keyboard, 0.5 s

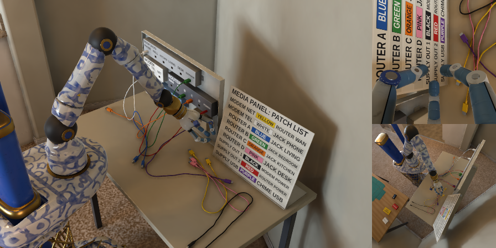R 94 1060 1336, 72 69 -2, -69 72 0, 23, tips 0 -19 147, 16 10 146, -17 10 147. Base. Camera 2030, 0 60 80, 100 0 0

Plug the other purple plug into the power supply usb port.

> d19 f104 s47 i2 e17 j1 x1
